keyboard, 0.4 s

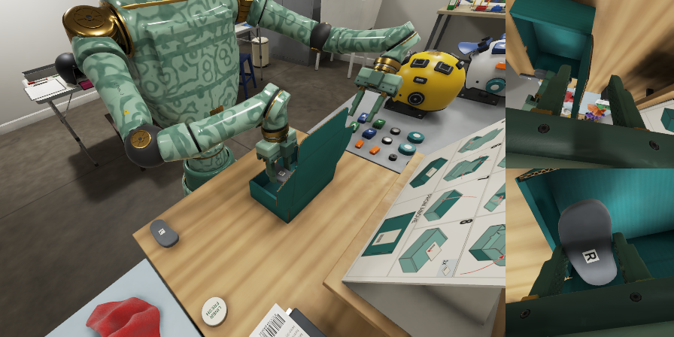R 44 472 473, 9 99 -9, 71 0 70, 52. L 291 378 599, -43 80 -42, 71 1 -71, 43. Base. Camera 591, -5 69 72, 100 7 0

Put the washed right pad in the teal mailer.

R> d9 w10 x6
